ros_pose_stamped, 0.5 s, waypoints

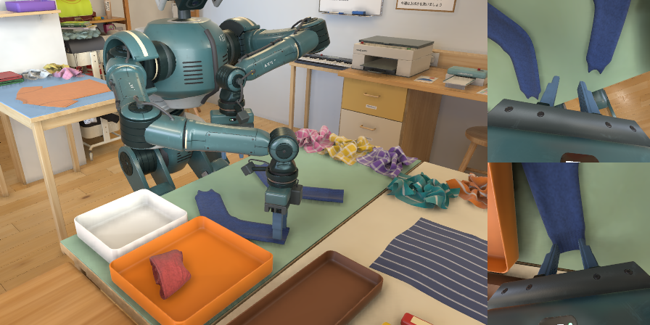R 553 -184 25, 0 0 -100, -43 90 0, 37. L 308 -90 110, -1 1 -100, -63 -77 0, 36. Base. Camera 1040 -816 565, -62 66 -42, 73 69 -1
right_pose: {position: {x: 0.5528, y: -0.1842, z: 0.0254}, orientation: {x: 0.218, y: -0.976, z: 0.000, w: 0.002}}
right_gripper: {position: 0.0369}
left_pose: {position: {x: 0.3084, y: -0.0896, z: 0.1099}, orientation: {x: -0.942, y: 0.335, z: 0.006, w: 0.002}}
left_gripper: {position: 0.0363}
base: {forward: 0.0000, left: 0.0000, turn_left: 0.000}

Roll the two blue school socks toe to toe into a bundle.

right_pose: {position: {x: 0.5528, y: -0.1842, z: 0.0258}, orientation: {x: 0.218, y: -0.976, z: 0.000, w: 0.002}}
left_pose: {position: {x: 0.2867, y: -0.1511, z: 0.0767}, orientation: {x: -0.955, y: 0.297, z: 0.006, w: -0.001}}
base: {forward: -0.0002, left: -0.0002, turn_left: 0.000}
